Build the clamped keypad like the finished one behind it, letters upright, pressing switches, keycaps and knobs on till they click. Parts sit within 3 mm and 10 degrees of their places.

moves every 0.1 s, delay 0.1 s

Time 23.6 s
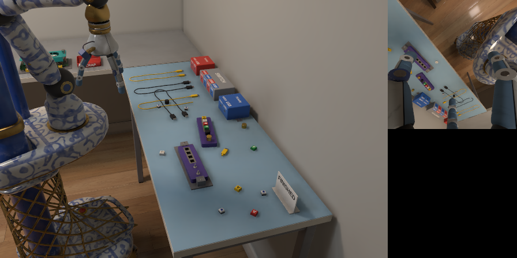C534 R435617490499600500435499576142t500418647i571541647m429541647e358569511

hold
Rt500506500i495497500m505497500
R501501500t500512500i490494500m510494500
R502501500t500511500i490494500m510494500
Rt500509499i491495499m509495499
Rt500506500i491495500m509495500
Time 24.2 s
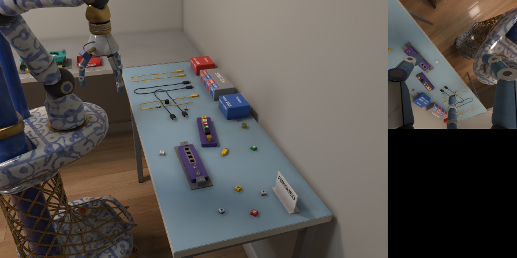C534 R436618490499600500435499576120t500431647i559534647m441534647e359569511

Rt500505500i490495500m510495500
Rt500506500i490494500m510494500
Rt500507500i490494500m510494500
Rt500508500i490494500m510494500 B499497500
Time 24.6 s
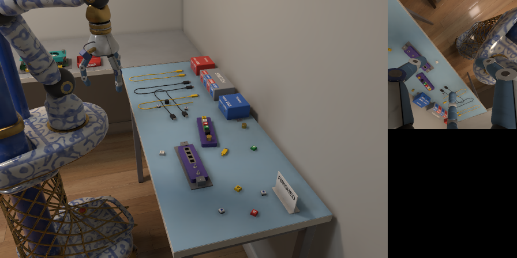C534 R436618490499600500435499576100t500438647i549528647m452528647e359569511

Rt500508500i490494500m510494500 B498492500
Rt500508500i490494500m510494500 B496485500
Rt500508500i490494500m510494500 B495480500
R500500499t500508500i489494500m511494500 B493474500
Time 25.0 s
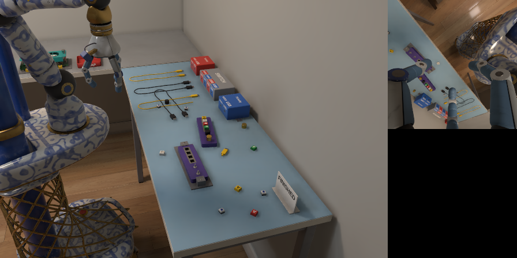C534 R438618485499600500435499576072t500449647i535520647m465520647e361569506

Rt500511500i489494500m511494500 B492470500
Rt500512500i489494500m511494500 B490465500
Rt500512500i490494500m510494500 B490461500
Rt500512500i495497500m505497500 B489458500
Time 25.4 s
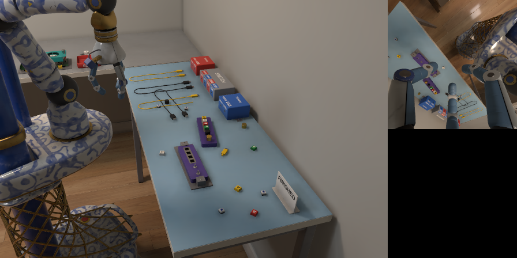C534 R443618474499600500435499576047t500461647i524514647m476514647e366569496

Rt500513500i496497500m504497500 B488456500
Ri499499500m501499500 B488455500
Rt500509497i486492494m514492494 B488453500
Rt500502500i499499500m501499500 B487453500
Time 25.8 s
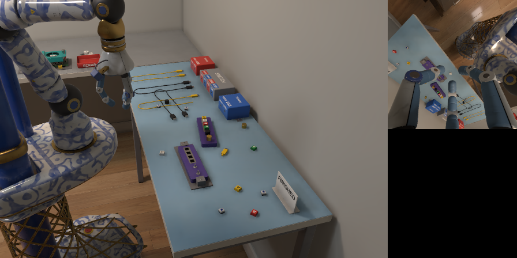C534 R452618456499600500435499576029t500476647i519511647m481511647e374569479

Rt500505498i494497497m506497497 B488455500
Rt500514495i487492492m513492492 B488456500
Rt500501501i504503502m496503502 B489458500
Ri508505504m492505504 B490462500
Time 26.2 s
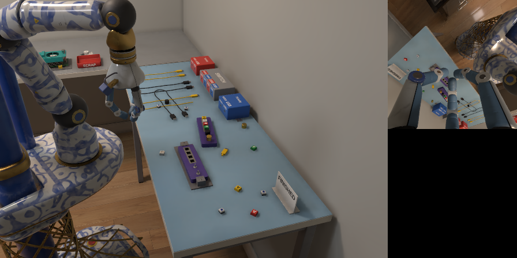C534 R460618438499600500435499576004t500486643i507504641m493504641e383569461

B491467500
Rt500497501 B492471500
B494476500
B495481500
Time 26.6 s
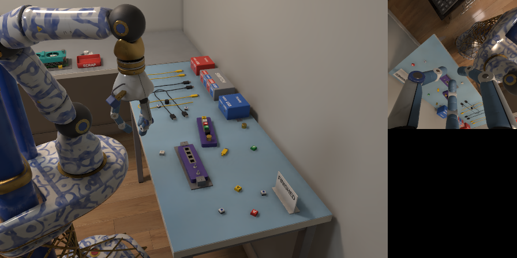C534 R466618425499600500435499576025t500479647i518510647m482510647e389569447

B496487500
B498493500
hold
hold
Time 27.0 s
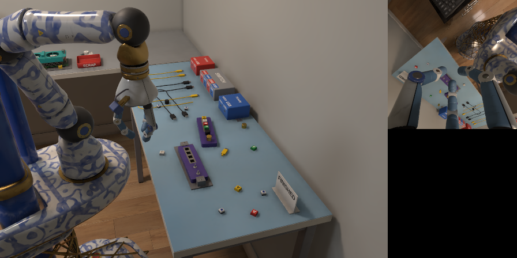C534 R469618420499600501435499576025t500479647i518510647m482510647e392569442

hold
hold
hold
hold
R501499500
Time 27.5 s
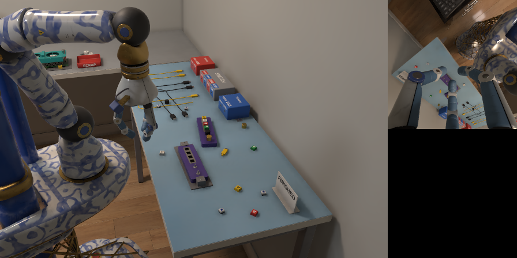C534 R468618421499600500435499576025t500479647i518510647m482510647e392569442

R503496502499500499500
R508492505496501498500e505494512
R515487508493502497500e510490521
R524483513492502496500e516488527
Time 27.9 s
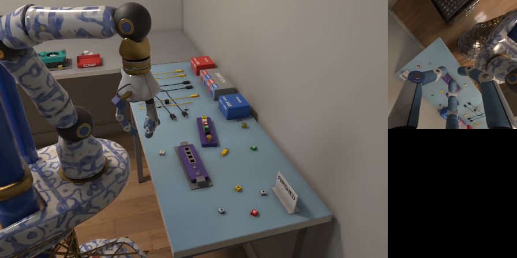C534 R471615422501600496436504577025t500479647i518510647m482510647e393568444

R531481517490502496500e522487533
R540483521488502496500e530487538
R549489526488501496500e537489540
R557497529489499496500e544493540
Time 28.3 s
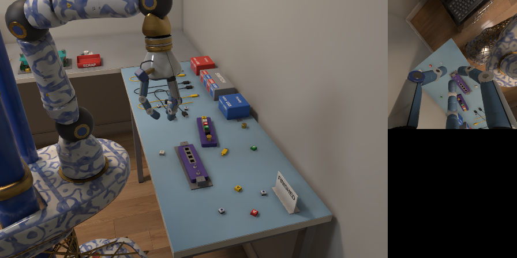C534 R486608429506598481439519577025t500479647i518510647m482510647e402563457

R563509531491498498500
R570524532493498499500
R572540530495497500500e563512526
R571555527498497501500e565519515
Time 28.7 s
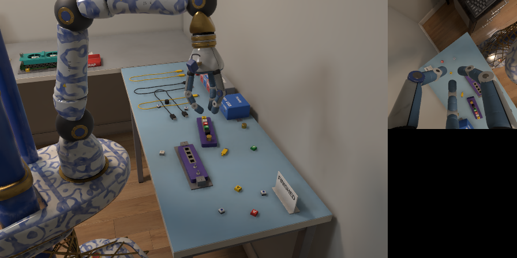C534 R513614441508595469437529572025t500479647i518510647m482510647e425562474

R567568522503497502500e566525506
R560577520506498502500e563531500
R551583517509499502500e558535492
R542583513511501501500e551536486
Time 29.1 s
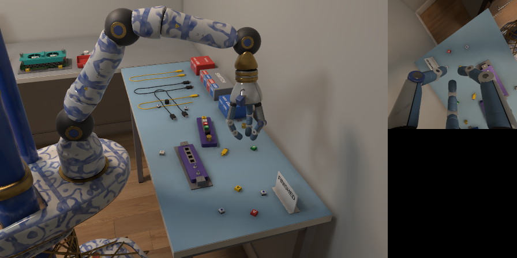C534 R540644451504596473434523571026t500479647i518510647m482510647e454573478

R533578511512502501500e543535482
R525571509512503501500e535534481
R518561507512504500500e527531481
R512548506511504500500e519525482
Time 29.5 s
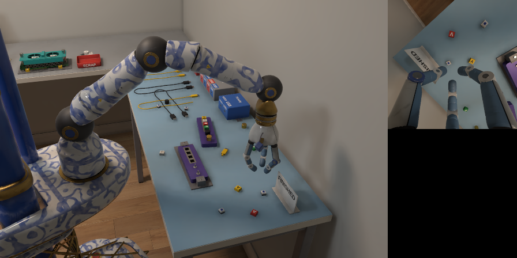C534 R553676455500599489436508577026t500479647i518510647m482510647e474589471

R508534504508503500500e513519486
R505522503505502499500
R502511501503501499500
hold
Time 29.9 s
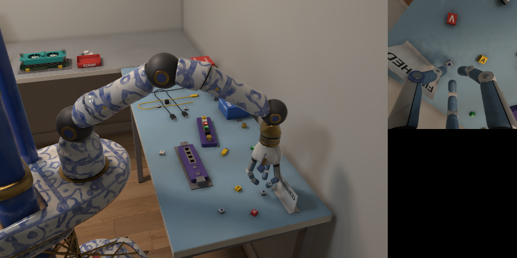C534 R556690457500600499439500580026t500479647i518510647m482510647e481598466

hold
hold
hold
R500501499
R501502497
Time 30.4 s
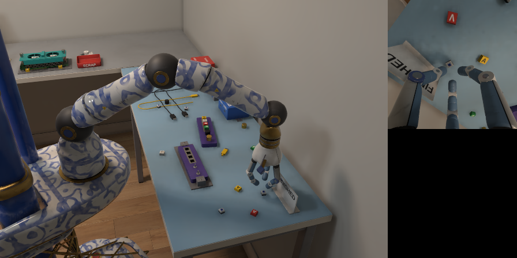C534 R556690457500600500439500580026t500479647i518510647m482510647e481598465

R501504495
R501505495
R502508496
R502510496
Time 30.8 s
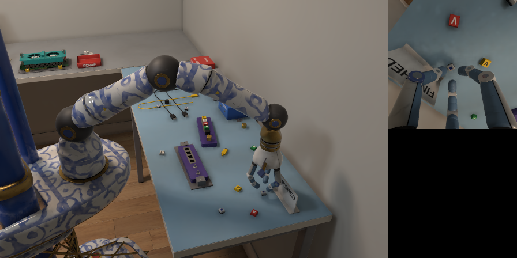C534 R557692455500600500439500580026t500479647i518510647m482510647e481600464

R501511498
R500511499
R500510500
R500509500
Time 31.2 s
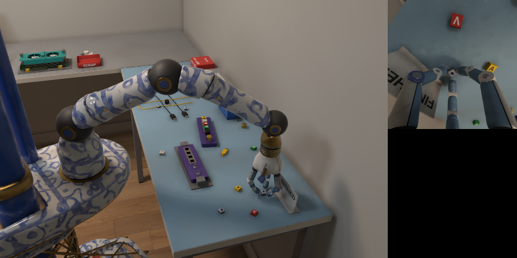C534 R557697455500600500439500580026t500479647i518510647m482510647e483602464

R500506500
R500504500
hold
hold
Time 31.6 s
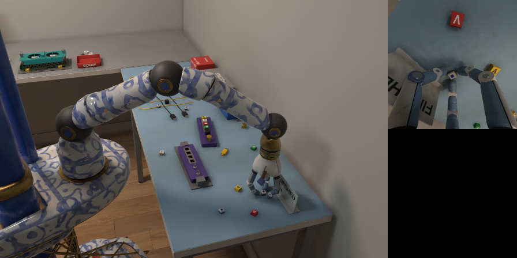C534 R557698455500600500439500580026t500479646i518511646m482511646e483603464

hold
hold
Ri501500500m499500500
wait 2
R499500500t500505500i497498500m504498500
R499498499
Rt500505500i496498500m504498500
Rt500505500i496498500m504497500
Rt500505500i496498500m504497500
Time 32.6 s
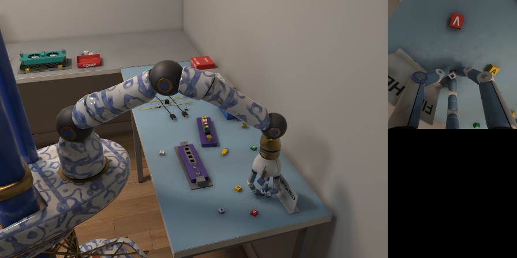C534 R557698454500600500439500580017t500484647i515509646m485509647e483603463

Rt500500499m500499500
Rt500499499i496498500m499500499
Rt500504498i499499499m504497498
Rt500508498i496497498m508495497
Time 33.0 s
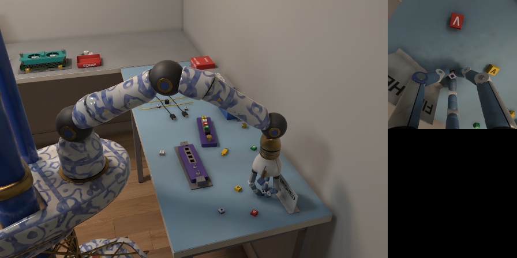C534 R557698454500600500439500580015t500484647i512507647m485509647e483602463

R500499500t500506498i498499498m507496497
R500497500i497498498
R499492501t500504498m505495497
R496482504500500498500
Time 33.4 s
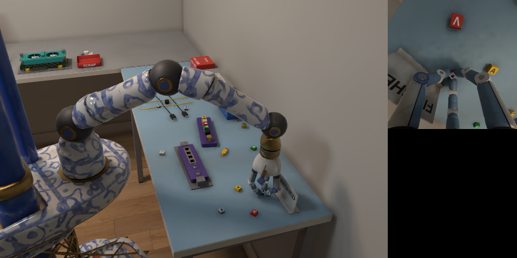C534 R557697454500600500439500580013t500486647i512507646m487509647e483602463

R490473509499499494500
R477473519499498487500
R463479530499498481500
R454486538500497478500
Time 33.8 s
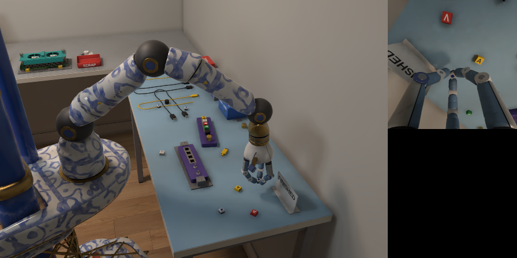C534 R551688460514599499439509578013t500486647i512507646m487509647e474590466

R450492541501497480500
R448496543502496485500
R448498544503496491500
R449500543503496499500i497499499m504494498
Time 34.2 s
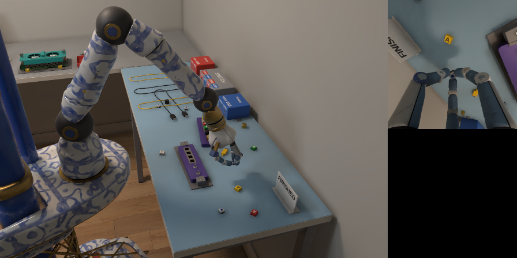C534 R531684478540592501440525576013t500486647i512507646m487509647e450571473

R451501543503496506500t500505498i496499498m505494497
R452502543502496514500i496498498m506493497
R453502542500496520500
R458504539497497522500
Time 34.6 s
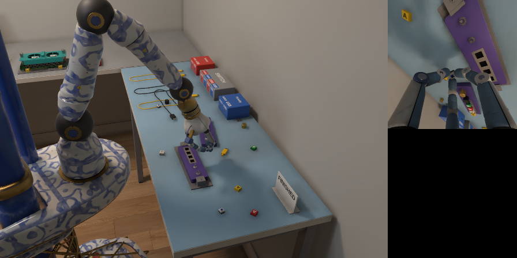C534 R510684496530595506434516573013t500486647i511507646m486508647e437565478

R463506536495497522500
R472510527495498518500
R481512517496499513500
R491511508498499507500i498499499m506495497
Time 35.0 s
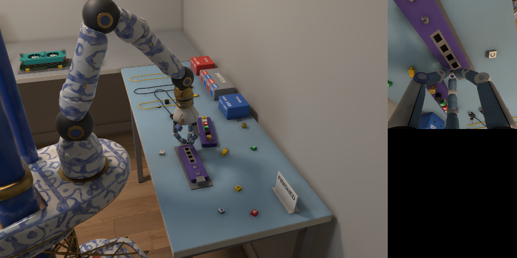C534 R495687509505600501429503570013t500486647i511507646m486508647e440567483

R498507503500499503500t500505498m505495497
R499504501
R500501500
hold
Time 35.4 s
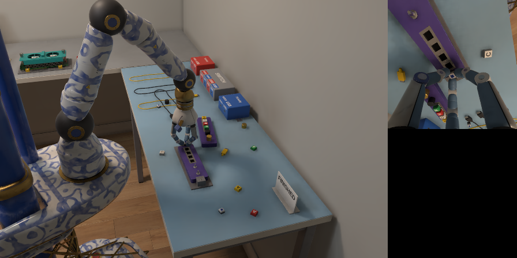C534 R494690511500600500428500570013t500486647i511507646m486508647e443568485

hold
R500500500
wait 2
R501500496i499499500
R503501493
R503502493
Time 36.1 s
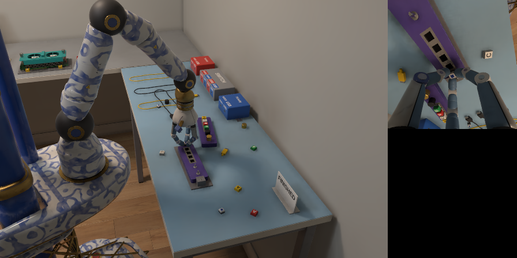C534 R494690509500600500428500570013t500486647i512507646m487508647e444568484

R503503494
R501505496
R500506499
R500505500
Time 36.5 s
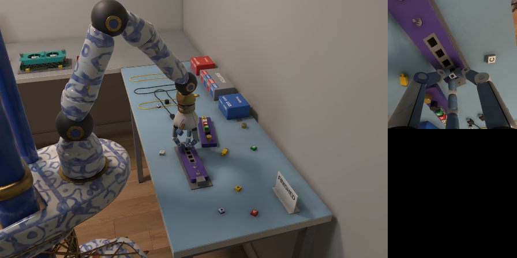C534 R495691508500600500428500570013t500486647i512507646m487508647e445569484

R500504500
R500503500
hold
Ri497498498m506495497
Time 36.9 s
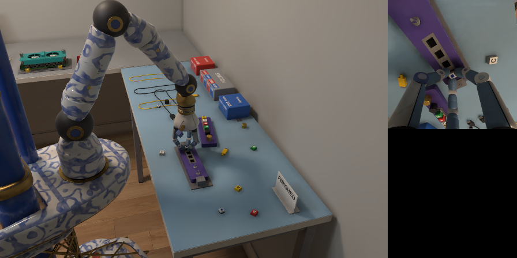C534 R495693508500600500428500570013t500486647i512507646m487508647e446569484

Rm506494496
hold
hold
R500500500
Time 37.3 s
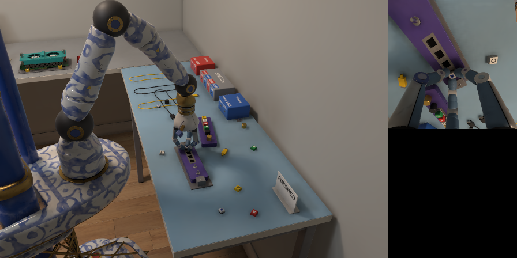C534 R495693508500600500428500570012t500486647i512506646m487508647e446569484

hold
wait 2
Rt500503499i498499499m504496498
Rt500501500i499500500m501499500
Rt500499500i501500500m499500500
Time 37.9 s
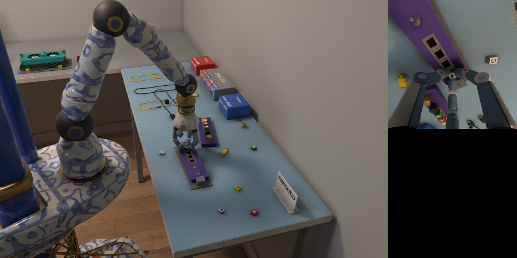C534 R495693508500600500428500570013t500486647i512506646m487508647e446569484

Rt500498500i502501500m499501500
Rt500498500i502501500m498501500
Rt500497500i503502500m498501500
Rt500496500m496502500
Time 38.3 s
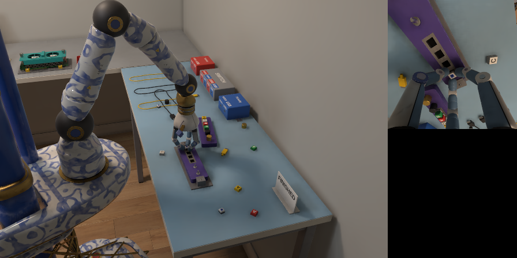C534 R495692508500600500428500570016t500484647i513507646m486509647e446569484

hold
Rt500497500m496502500
hold
Rm497502501
Rt500501500m497502501
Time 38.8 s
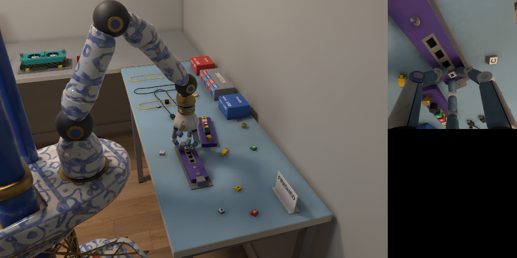C534 R495693508500600500428500570022t500480647i515509646m483510646e446569484

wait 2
R500497500
R500491500m497503502
R500488500m499501501
Ri501501500m502499500
R500498500m503498499
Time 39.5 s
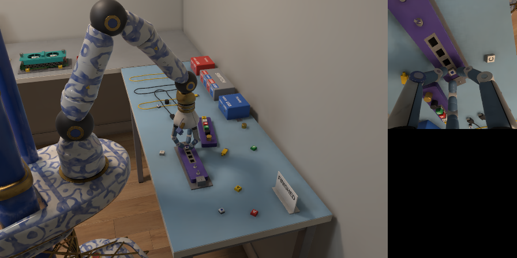C534 R495690508500600500428500570024t500481647i515509646m480512647e444568484

hold
hold
Rt500505500i497498501m504497500
R500501500
R500502499t500506500i496498500m504497500
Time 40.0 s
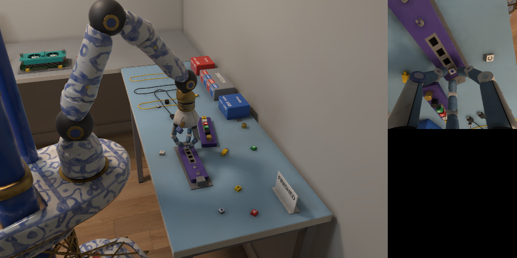C534 R495689508500600500428500570021t500482647i516509646m484510647e443568484

Rt500505500i495497500m504497500
R500501500t500505500i495497500m504497500
R500501500t500506500i495497500m505497500
R500503500t500506500i495497500m505497500
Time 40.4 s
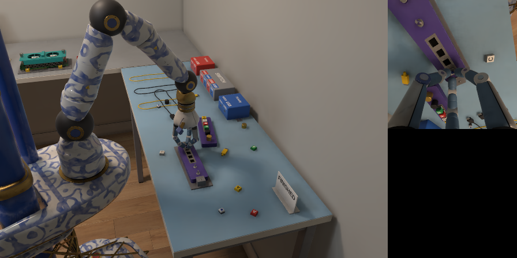C534 R495690508500600500428500570008t500489647i511506647m489506647e444568484

R500504500t500505500i495497500m505497500
R500505500i495497499m505497499
R500506500t500507496i491495494m508495495
R499507500
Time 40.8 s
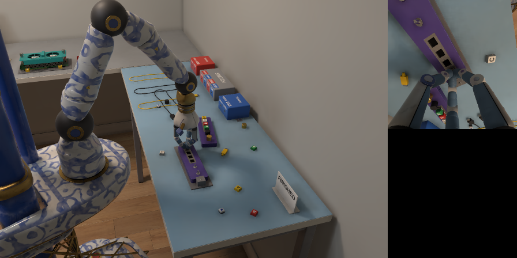C534 R495691508500600500428500570000t500493648i507504648m493504647e445569484

R499508500t500507496m506497496
Ri492495495
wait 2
R499502500t500505497i493495496m504498498
R500496498500500500500t500497499i500499498m497502500
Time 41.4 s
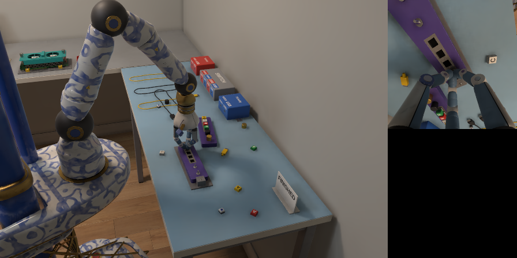C534 R495691507501600500428501570000t500494647i507505647m495503645e445569484

R505483488502501494500t500489500i508504500m490506501
R512473474504503487500t500486500i511506500m488507501
R519476459505505481500m490506501
R525486450504506477500
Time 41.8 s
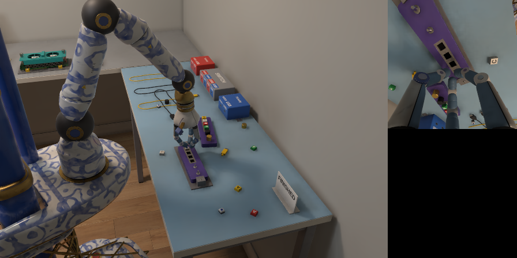C534 R498685502510599503430505571014t500484646i513507646m487507646e437566480

R526493444501507479500
R525496442498507484500
R525498439496508493500
R523500438496508502500
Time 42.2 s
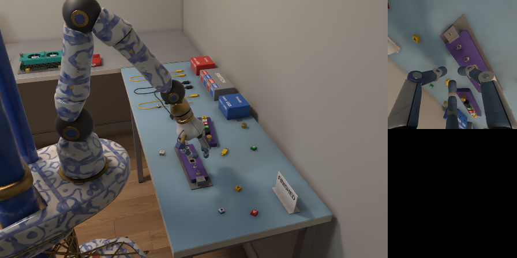C534 R509681480538593503441522578026t500479646i518511647m482510646e430563474

R522502437497508511500
R520503438499508518500
R517506444501507522500
R514509452503505521500
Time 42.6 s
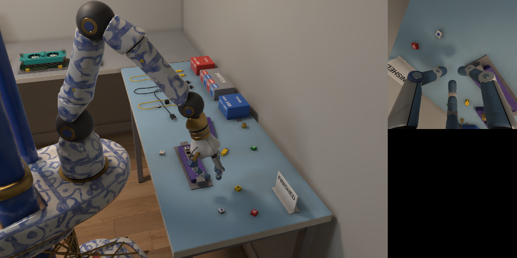C534 R517681453525597497447516583026t500479646i518511647m482511646e442567467

R509514467503503516500
R505517481502502509500
R502513492500502504500
R501507498
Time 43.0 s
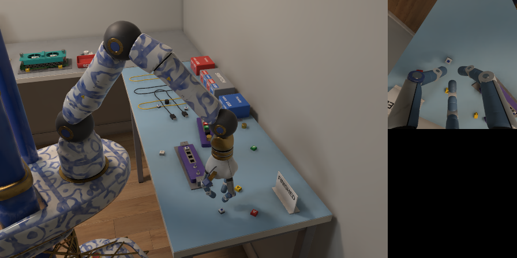C534 R521687439501600500450500586026t500479646i518511647m482511646e458576459

R500503501
hold
hold
hold
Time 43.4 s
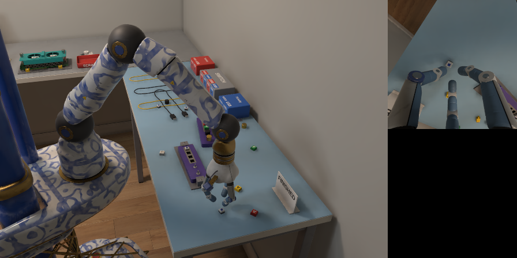C534 R521689438500600500451500587026t500479646i518511647m482511646e459578459

hold
R500501499
R501502497
R502504495
R502506495
R501509496
